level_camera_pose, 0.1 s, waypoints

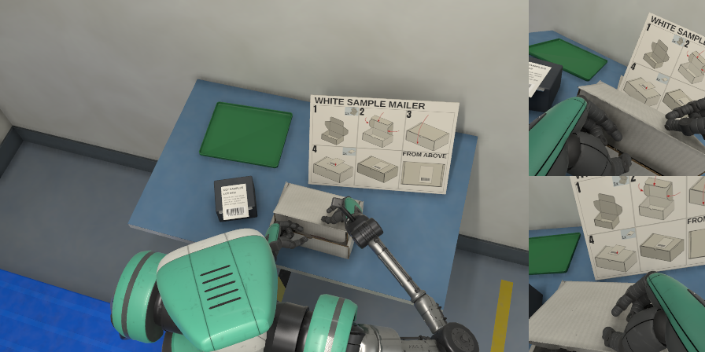R 26 1565 804, -66 73 18, 45 19 87, 7, tips 17 32 124, 15 65 126, 7 43 74, -10 40 66, -21 39 60. L -51 1604 767, 79 55 26, 32 -1 -95, 9, tips 15 -30 124, 15 -63 125, 7 -43 74, -10 -40 66, -21 -39 59. Base. Camera 1716, -8 85 51, 100 10 0
R506891451434573518545519587007t500500500i500500500m500500500r500500500l500500500 L487901442579555526532499405009t500500500i500500500m500500500r500500500l500500500 B500500500

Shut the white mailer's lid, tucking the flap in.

R506897449436573524546512588011t497495501r500500499 L482900440580554527536493407011i499497501
